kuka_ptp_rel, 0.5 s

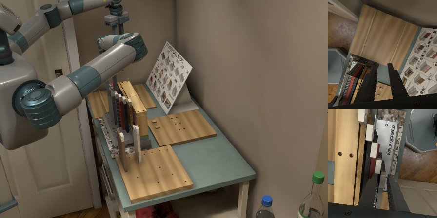R joints 102 -6 -107 81 -75 74 14, 560 160 230, 0 0 -100, -94 35 0, 22. L joints 102 36 -92 59 -85 100 -58, 753 366 373, 0 0 -100, 99 16 0, 26. Torso joints 836. Base. Camera -294 -1380 1146, 52 69 -51, 78 -62 -4

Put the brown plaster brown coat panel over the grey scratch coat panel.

R: PTP_REL {A1 2.99, A2 1.22, A3 2.22, A4 1.27, A5 2.24, A6 2.37, A7 -0.09}
